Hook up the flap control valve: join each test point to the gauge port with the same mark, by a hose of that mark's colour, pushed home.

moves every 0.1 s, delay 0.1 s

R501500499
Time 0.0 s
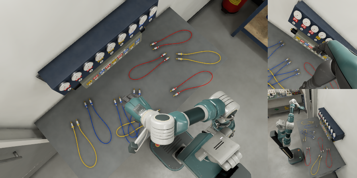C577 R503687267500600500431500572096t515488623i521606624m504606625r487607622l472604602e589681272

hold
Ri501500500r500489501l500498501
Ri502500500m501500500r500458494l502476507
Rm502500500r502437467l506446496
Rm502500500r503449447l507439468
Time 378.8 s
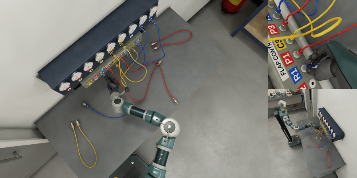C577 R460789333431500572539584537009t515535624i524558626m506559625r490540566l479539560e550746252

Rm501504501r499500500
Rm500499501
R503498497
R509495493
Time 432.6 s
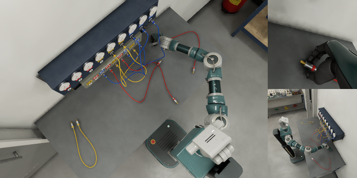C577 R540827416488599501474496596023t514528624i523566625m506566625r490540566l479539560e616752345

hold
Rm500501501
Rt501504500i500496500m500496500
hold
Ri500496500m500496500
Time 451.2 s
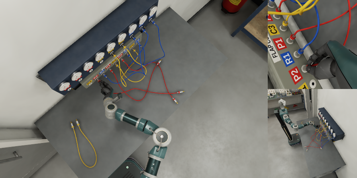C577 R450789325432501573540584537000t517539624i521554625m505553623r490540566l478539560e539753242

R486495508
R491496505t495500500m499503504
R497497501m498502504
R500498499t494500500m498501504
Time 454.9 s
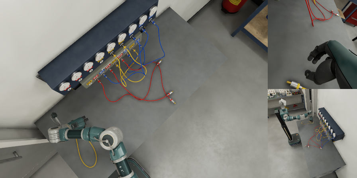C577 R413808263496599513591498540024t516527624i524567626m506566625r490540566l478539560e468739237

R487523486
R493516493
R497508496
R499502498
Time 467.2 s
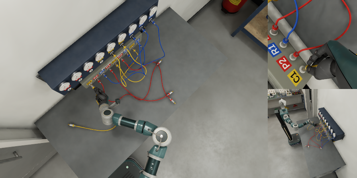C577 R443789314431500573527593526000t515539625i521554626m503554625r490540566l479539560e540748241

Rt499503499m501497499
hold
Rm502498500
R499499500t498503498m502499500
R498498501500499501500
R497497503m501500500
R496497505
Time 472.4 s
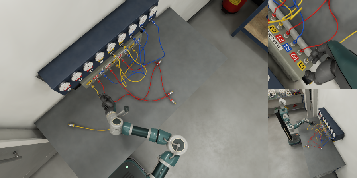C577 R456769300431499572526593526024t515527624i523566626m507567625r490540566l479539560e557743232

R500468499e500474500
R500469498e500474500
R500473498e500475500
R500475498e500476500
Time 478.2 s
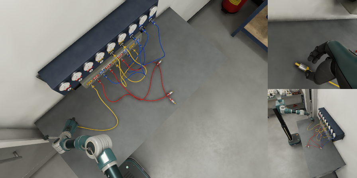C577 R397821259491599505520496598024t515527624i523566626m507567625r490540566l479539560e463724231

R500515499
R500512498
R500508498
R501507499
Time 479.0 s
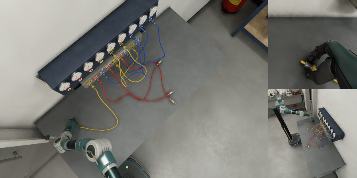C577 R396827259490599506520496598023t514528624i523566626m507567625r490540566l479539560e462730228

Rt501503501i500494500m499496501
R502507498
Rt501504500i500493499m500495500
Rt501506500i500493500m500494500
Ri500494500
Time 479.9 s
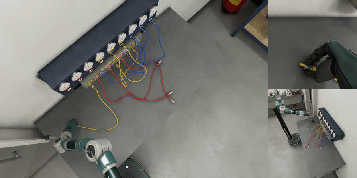C577 R396827259490599506520497598013t514529625i524556626m506559626r490540566l479539560e462730228

Rt505531488i497486494m499487494
R503504500r500500497l501501497
R503496500m499489495r500500497l501501497
R503486500
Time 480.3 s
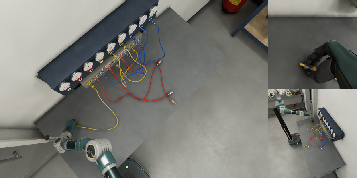C577 R396827258490599505520497598010t514531624i524554625m506557624r490540563l479539557e462730228

R503474498i496486494r500500497l500500498
R505462494499501501500
R508452492496504501500m500488494r500501497l500500498
R510447491492507502500
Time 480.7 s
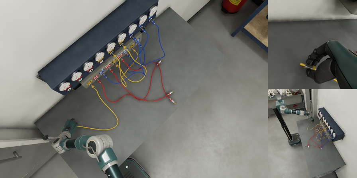C577 R397819259490599505520497598010t514531624i525555625m505557625r490540560l479540554e465724233

R511448491488510502500
R512452492486511503500t504529489r500501498l500501499
R511455492486512504500
R511458492486512505500
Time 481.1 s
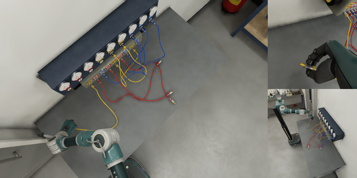C577 R401799255487599493532511594010t514531624i525554625m506557625r490541557l479540552e474711240

R511461492486513506500r499501499l500501499
R511462493487513506500
R511463492487512506500
R511463492487512507500
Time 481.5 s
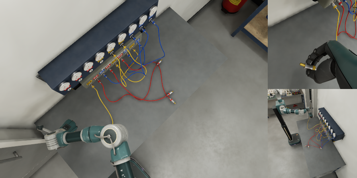C577 R405783252477595478546530584010t514531624i525554625m506558625r490542556l478542551e485704244

R511463492488512508500
R512461492488512508500
R512459491488511508500
R513456491489511509500
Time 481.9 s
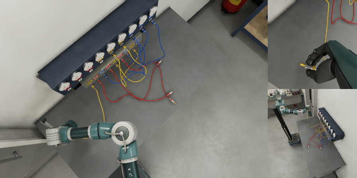C577 R409768249462587468554548568010t513531624i525554625m506558625r490542556l478542551e496699247

R513452491490511509500
R512452492492510507500e525485500
R509455493495506505500e517484499
R503464497498503502500
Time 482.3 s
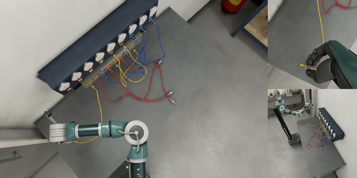C577 R414749247447577464557564552010t513531624i525554625m506558625r490542556l478542551e507695247

R497477503
R495488505499500500500
R497496503
hold
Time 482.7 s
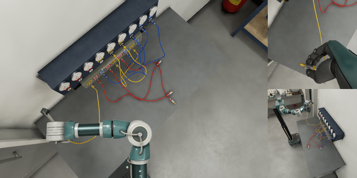C577 R414738247445575463557566549010t513531624i525554625m506558625r490542556l478542551e508691247

Rt505529488i495485493r500501500
R500499498
hold
hold
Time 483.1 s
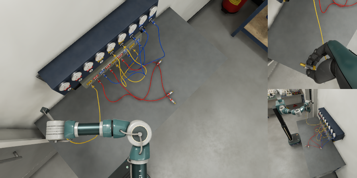C577 R414738248445575463557566549010t513531624i523555625m506557625r490543556l478542551e508691247

hold
B500497500
B500492500
B500485500
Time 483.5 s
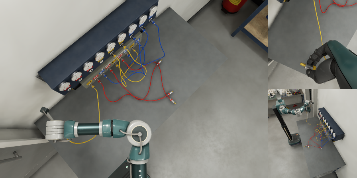C577 R414738248445575463557566549010t513532624i522555625m506558625r490543556l478542551e508691247

B500479500
B500474500
B500469500
B499464500
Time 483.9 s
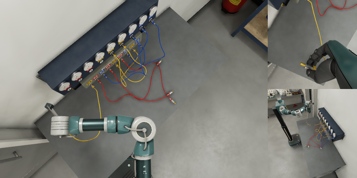C577 R419738253445575463557566549010t513532624i522555625m506558625r490543556l478542551e514691252

B499459500
B499455500
B500452500
B500450500
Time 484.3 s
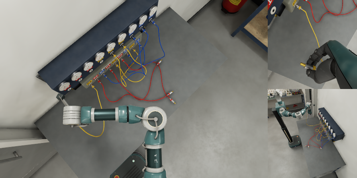C577 R431738264445575463557566549010t513532624i522555625m506558625r490543556l478542551e525691263

B500448500
B500446500
B500445500
B499445500
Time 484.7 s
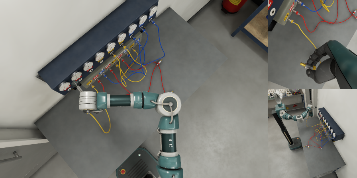C577 R445738278445575463557566549010t513532624i522555625m506558625r490543556l478542551e540691277

Rt505528489 B499445500
B499446500
B500448500
B500451500
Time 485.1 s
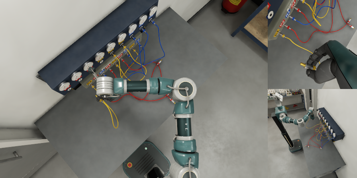C577 R462738293445575463557566549010t513532624i522555625m506557625r490543556l478542551e556691292

B500455500
B500459500
B499463500
B499467500
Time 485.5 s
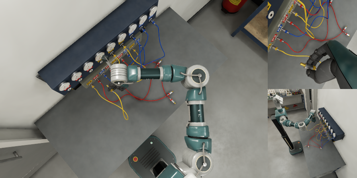C577 R475738306445575463557566549010t513532624i522555625m506557625r490543556l478542551e569691305

B499472500
B500478500
B500484500
B500490500
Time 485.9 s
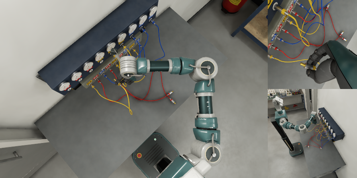C577 R484738314445575463557566549010t513532624i522555625m506557625r490543556l478542551e578691313

hold
hold
hold
R496507503t504528489
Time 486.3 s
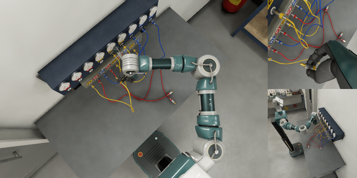C577 R485738316445575463557566549010t513532624i522555625m506557625r490543556l478542551e580691315

R492515510
R487521516
R483520519
R483516516
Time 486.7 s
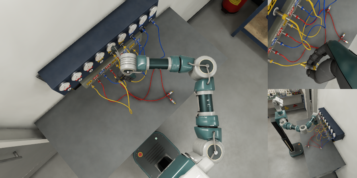C577 R482743319445575463557566549010t513532624i522555625m506558625r490543556l478542551e577693315

R487511512
R494504506
R498501501
R500499498
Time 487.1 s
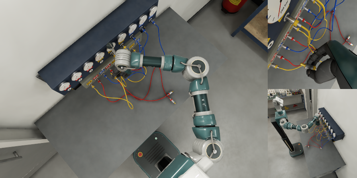C577 R477748325445575463557566549010t513532624i522555625m506558625r490543556l478542551e571695315

hold
hold
hold
hold
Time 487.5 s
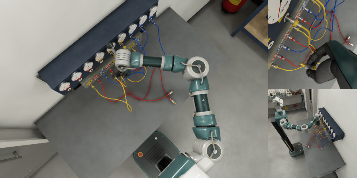C577 R477748325445575463557566549010t513532624i522555625m506558625r490543556l478542551e571695315

R494499505501505499500
R488499513503509497500
R481499519503511496500
R478499521502509496500
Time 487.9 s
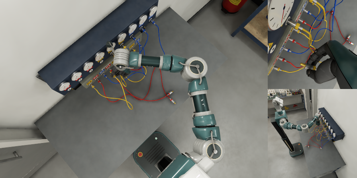C577 R475748328444576468561564547010t513532624i522555625m506558625r490543556l478542551e568695314

R478499522501506498500
R481500521i499485494
R486499515
R491499509
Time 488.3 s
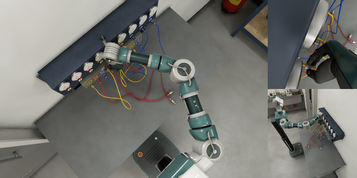C577 R466748338444579474567561542010t513532624i523555625m506558625r490543556l478542551e555695311

R494498505i496488495
R495499504
R496499503
R497500501i497486494m499487493
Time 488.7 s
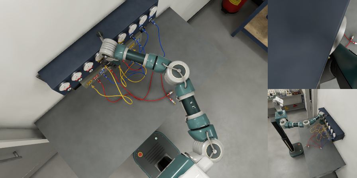C577 R463748341444579474567561542010t513532624i523555626m506558625r490543556l478542551e550695310

R498499500
hold
hold
hold
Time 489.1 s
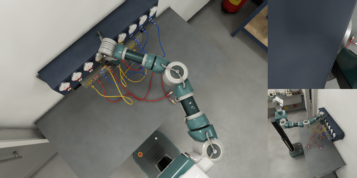C577 R462748342444579474567561542010t512532624i523556626m506558625r490543556l478542551e548695309

hold
R498498499t506531487i497482492m499485492
R497497500t507538482i496479490m498482490
R495497500t507539481i497478489m498481490
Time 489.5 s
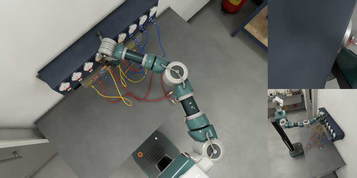C577 R462748342444579474567561542010t512532624i522556626m507558625r490543556l478542551e548695309

R494497501m496481489
R493497501i494480490m495480488
R494497500t508538481i495479490m498480489
R494497500
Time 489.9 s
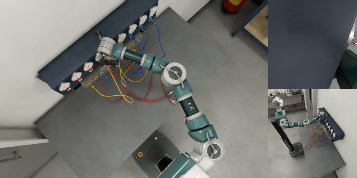C577 R462748343444579474567561542009t511533624i524555626m506558625r490543556l478542551e546695308

R494497500t510538481i494481491m500481490
hold
Ri495479490
Rt510539480i497478489
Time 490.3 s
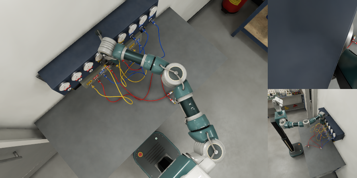C577 R461748343443578475566562542009t510533624i522556626m504558625r490543556l478542551e546695308

hold
R495498499
hold
hold
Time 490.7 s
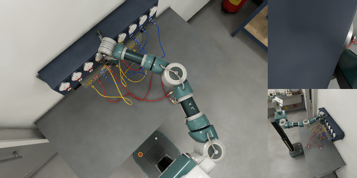C577 R461748343443578475567562542008t510534623i525555626m504559625r490543556l478542551e546695308

hold
hold
hold
R496498499t508530487i496484493m501485492
R498498499t502511497i498494498m501495498
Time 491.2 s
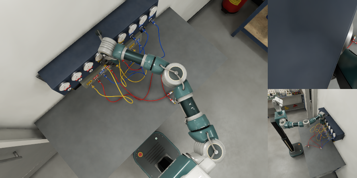C577 R461748343443578475567562542008t510534623i525555626m504559625r490543556l478542551e546695308

R499498499t500499500i500501500m500501500
Rt500499500i499501500m500501500
Rt501498500i500502500m499501500
R499498498500499499500t501498500i500502500m499502500
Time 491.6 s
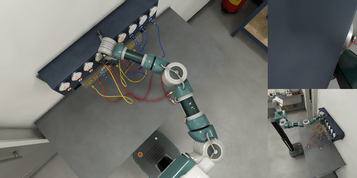C577 R461748343443578475566562542013t509532624i525557626m504561626r490543556l478542551e547695309

R502499494504503501500t502495500i500507499m500505499r500499501l500499501
R506499489509508504500t505492500i499510499m502508499r500498504
R511499484514513508500t506492501m502505500r500499504l501498505
R514499482519517512500t504498501i499504500m502502500r500499507l501499504
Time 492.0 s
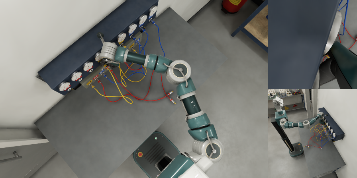C577 R462748342438577486567561543026t512526624i525565625m504567625r490541558l478541552e552695311

R513501483521518514500t502502500
R508502485521518515500t500503500m501499500r500499505l501499503
R504503488521518516500r500500502
R502504490521519517500r500500502l500499503
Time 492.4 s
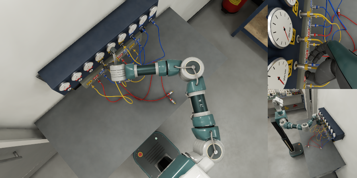C577 R466748338425562523565562544027t515526624i524567625m506568625r490540565l479539557e565694314

R501504492521518518500
R500503492522517518500e486511498
R500503493522517518500l500501501
R499503494521516518500
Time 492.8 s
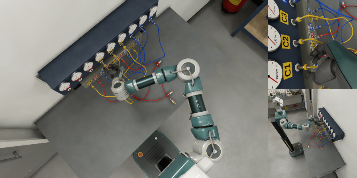C577 R466749336423532555561564548026t515526624i524567625m506567626r490540566l478538559e563697314

R499504496518514517500
R499503497515510513500e480513494
R500501498509506508500
hold
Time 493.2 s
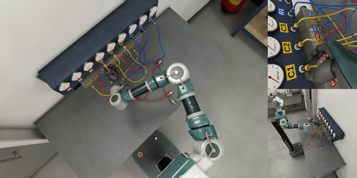C577 R466749336430502572556564553026t515526624i524567625m506567626r490540566l478539560e555704311

hold
R500499498
hold
hold
hold
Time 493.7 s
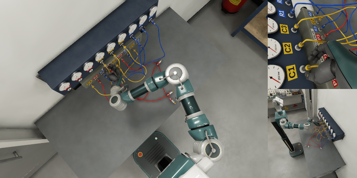C577 R466749336431500572555564553026t515526624i524567625m506567626r490540566l478539560e553704311

Rt501513500i498491500m498489500
hold
Rt501511500i498491500m498489500
Ri499493500
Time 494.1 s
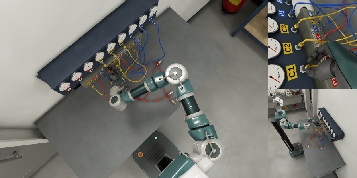C577 R466749336431500572555564553007t516537625i522560625m504558626r490540566l478539560e553704311

hold
Rm501498499
Rm501498498
Rm501497497
hold
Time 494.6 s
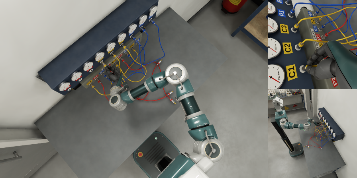C577 R466749336431500572555564553001t516539625i521554625m504555625r490540566l478539560e553704311

Rm500497498
Rt499501499
Rm499497500
Rt499502499m499497501
R499499499t498502499
R497498500m500499501e496493499
R496498502t498502500m501500500e493489498
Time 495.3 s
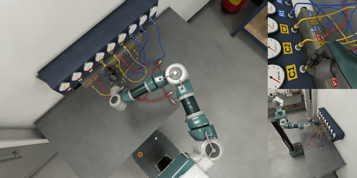C577 R466749336431500572555564553000t515539624i521554625m503553626r490540566l478539560e553704311

R495497504m502501500e494490498
R495497506t498501501m503501498e497495499
R494498507m502501498e498497499
R493498508t499503500m501502499
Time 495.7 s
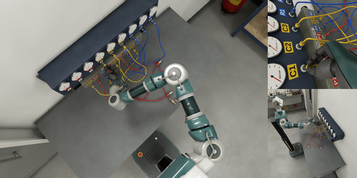C577 R465748336431500572555564553001t514538625i521554625m505554625r490540566l478539560e551701310

R493497508t500505499m499502502
R492497509
R490497512t501503498m497498503
R488497513t501504496i499501500m498495502
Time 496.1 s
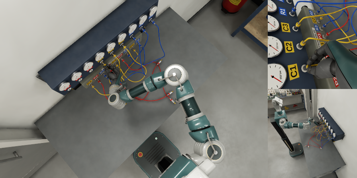C577 R465748337431501572556564552001t513538625i521554625m505554623r490540566l478539560e551701310

R488498513t501503495m499493501
R488496511t503508494
Rt504513494m501498503
R490495506t504518496i501499500m502503505
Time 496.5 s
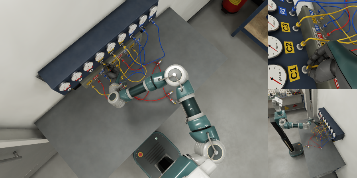C577 R464749339431502572556564552002t513534623i520555625m503548621r490540566l478539560e550701310

R495495501
R499496498
R501497497m499509505
R501498497i499497499m497512505
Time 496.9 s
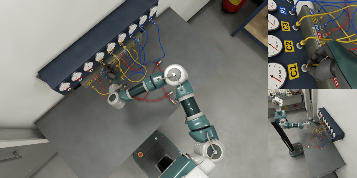C577 R464749338431501572556564553000t516540623i521555626m505551624r490540566l478539560e550701310

Rt501512495i499496498m495514504
Rt502511496i498493497m495513504
Ri499491497m497510503
Ri499495498m501505502
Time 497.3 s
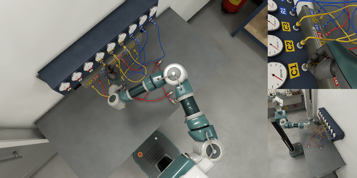C577 R464748337431500572555564553000t517547621i521554625m501559626r490540566l478539560e551701310

Ri500498499m504494498
Ri500499500m503490497
Ri501499500
Rm501489496
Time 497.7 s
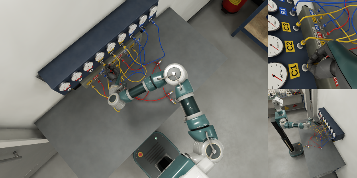C577 R464748337431500572555564553000t517547621i520557626m503562628r490540566l478539560e551701310

Rm502486494
Rt500507497
Rt499508497m501488495
hold
